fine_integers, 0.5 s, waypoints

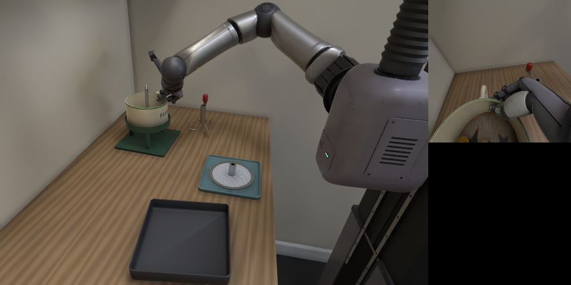R 557 -360 996, 67 -23 -70, -55 -79 -27, 1, tips 12 31 105, 20 44 106, 5 47 105, -9 34 55. Base. Camera 326 477 1359, 4 -85 -52, -99 -9 7
55715,-36040,99623,-26962,10149,-12044,145,1234,3149,10452,1995,4360,10559,546,4749,10539,-850,3387,5544,0,0,0

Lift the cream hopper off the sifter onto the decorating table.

55771,-36060,101967,-26965,10157,-12037,0,1529,5306,9386,1779,3540,10047,458,3403,9935,-850,3388,5209,-8,3,1
